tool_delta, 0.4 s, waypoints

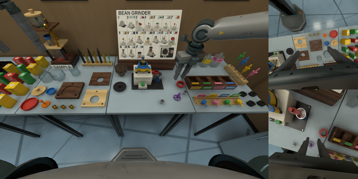R 275 424 426, -1 100 0, 98 1 19, 38. L -412 193 343, 0 100 0, -100 0 -1, 128. Base. Camera 544, 0 79 61, 100 0 0

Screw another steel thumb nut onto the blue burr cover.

R446554549500500441500 L500499500500500500500 B500500500
